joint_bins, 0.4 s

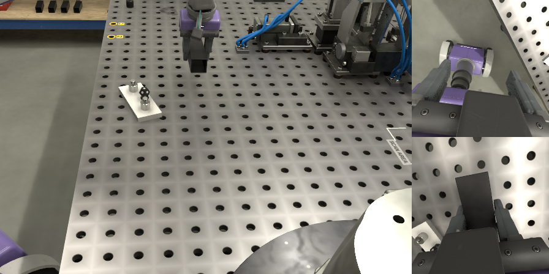R joints 28 51 -4 49 -1 69 -78, 559 -454 80, 15 19 -97, 72 -69 -3, 44. L joints -43 38 -7 81 -12 75 42, 422 -82 244, 0 0 -100, 0 -100 0, 94. Torso joints 214. Camera -263 -1125 616, 63 48 -61, 63 -77 5

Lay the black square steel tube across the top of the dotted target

137 75 126 224 129 95 89 93 128 128 128 127 128 129 128 255 127
